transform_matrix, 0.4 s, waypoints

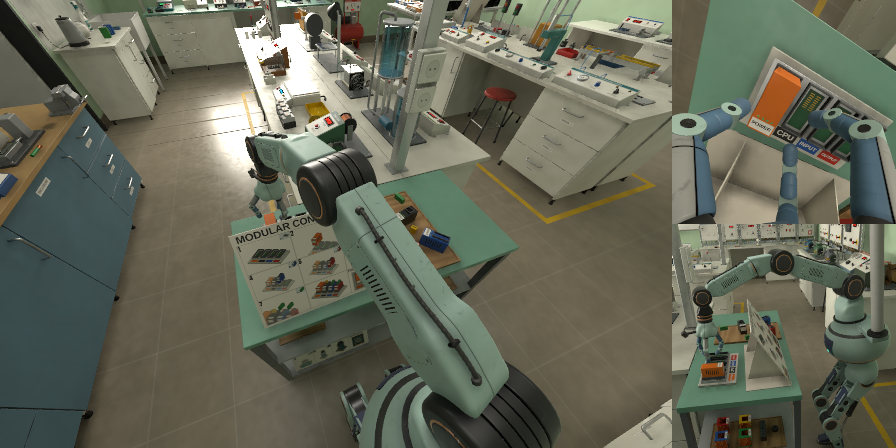R 637 196 122, 1 9 -100, -3 -100 -9, 61, tips 0 -47 147, 25 23 145, -25 23 145. Base. Camera 44 184 728, 60 -22 -77, -35 -94 0
matrix: 0.999 -0.032 0.010 0.637 -0.032 -0.995 0.092 0.196 0.007 -0.092 -0.996 0.122; gripper: 0.061; thumb: 0.000 -0.047 0.147; index: 0.025 0.023 0.145; middle: -0.025 0.023 0.145
base: 0.000 0.000 0.000

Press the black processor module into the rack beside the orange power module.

matrix: 0.985 -0.142 0.097 0.645 -0.169 -0.904 0.392 0.130 0.032 -0.402 -0.915 0.166; gripper: 0.069; thumb: 0.000 -0.043 0.147; index: 0.037 0.021 0.147; middle: -0.037 0.021 0.147
